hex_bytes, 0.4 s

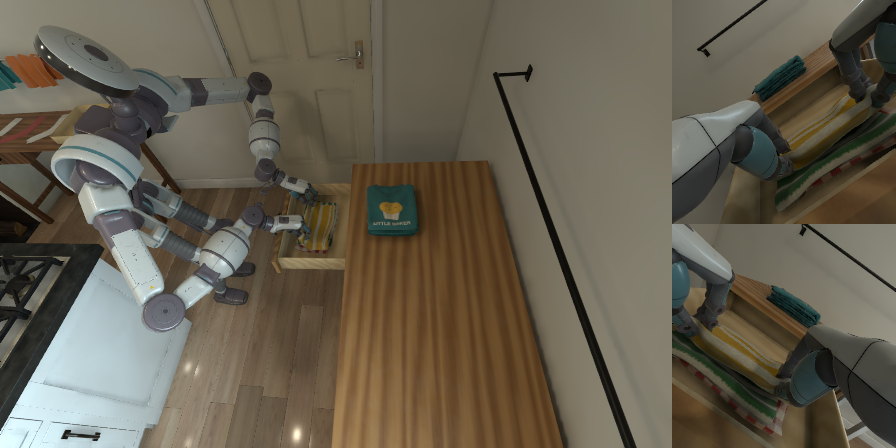R -274 1145 785, 30 95 2, 95 -31 4, 0, tips 23 44 154, 30 63 155, 6 62 154. L -258 1150 969, 31 95 -7, -93 32 19, 1, tips 22 -44 155, 30 -65 156, 6 -66 155. Base. Camera 1886, -10 81 58, 99 12 0

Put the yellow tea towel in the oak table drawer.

80B7AB8548567FE801FFF80080080080080080080080080080A85784F7AF7FD802FFF800800800800800800800800800800800800
